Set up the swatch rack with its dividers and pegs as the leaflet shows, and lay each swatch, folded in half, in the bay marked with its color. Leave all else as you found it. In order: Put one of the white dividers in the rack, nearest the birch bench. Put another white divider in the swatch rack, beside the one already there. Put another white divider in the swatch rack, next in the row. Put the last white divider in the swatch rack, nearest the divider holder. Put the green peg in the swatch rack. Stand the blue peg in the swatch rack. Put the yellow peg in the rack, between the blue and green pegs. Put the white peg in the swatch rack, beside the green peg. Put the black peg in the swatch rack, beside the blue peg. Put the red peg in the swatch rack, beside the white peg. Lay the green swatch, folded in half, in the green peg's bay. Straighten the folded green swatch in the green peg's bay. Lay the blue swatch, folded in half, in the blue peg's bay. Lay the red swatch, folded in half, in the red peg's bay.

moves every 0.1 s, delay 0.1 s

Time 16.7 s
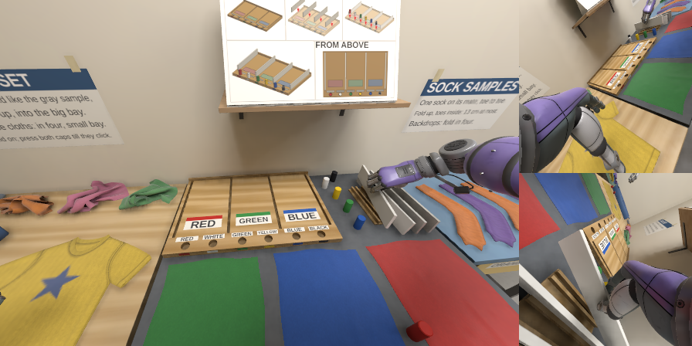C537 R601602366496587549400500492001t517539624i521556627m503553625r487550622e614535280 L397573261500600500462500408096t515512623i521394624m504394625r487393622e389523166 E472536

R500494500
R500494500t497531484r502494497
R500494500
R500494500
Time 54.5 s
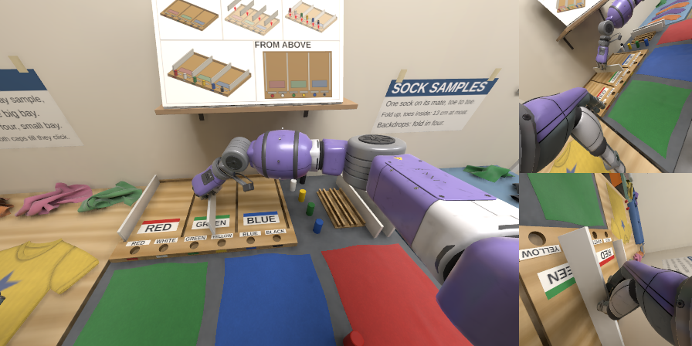C536 R461602358489583555409513462001t517538624i522556625m505554625r488548620e557547321 L403574259500600500462500407096t515512623i521394624m504394625r487393622e396523164 E472536

R461505505e459501498
R469504505
R478503503
R491501501
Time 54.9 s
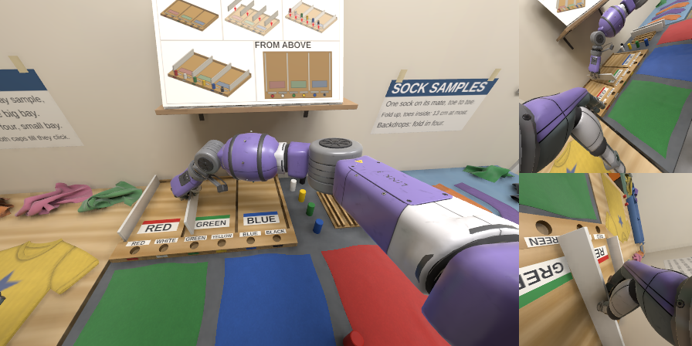C536 R444605360489583555409513461002t517538624i522556625m505554625r488548620e539549320 L403574259500600500462500407096t515512623i521394624m504394625r487393622e396523164 E472536

Rt494529485r502492496
R500499501
hold
Rr501493496
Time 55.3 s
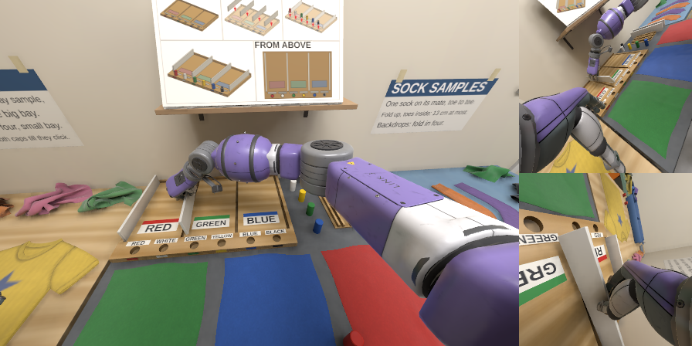C536 R442605360489583555409513462001t517538624i522556625m505554625r489548620e537549320 L403574259500600500462500407096t515512623i521394624m504394625r487393622e396523164 E472536

hold
hold
hold
R500501500500500502500
R500502501501502503500
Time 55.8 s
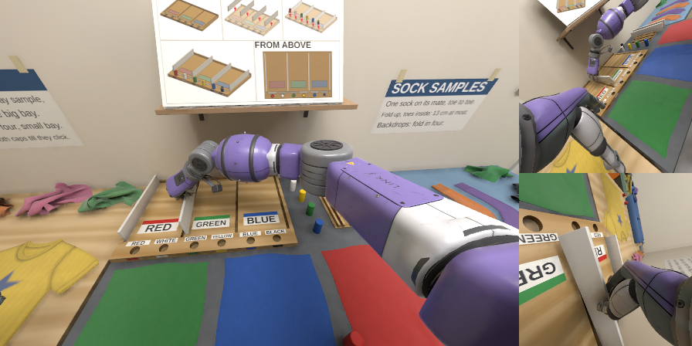C536 R442605360488583555409513462001t517538624i522556625m505554625r489548620e537549320 L403574259500600500462500407096t515512623i521394624m504394625r487393622e396523164 E472536

R500502501501504504500
R499503501501504506500t493529486
R499503502502504506500
R500503502502504506500
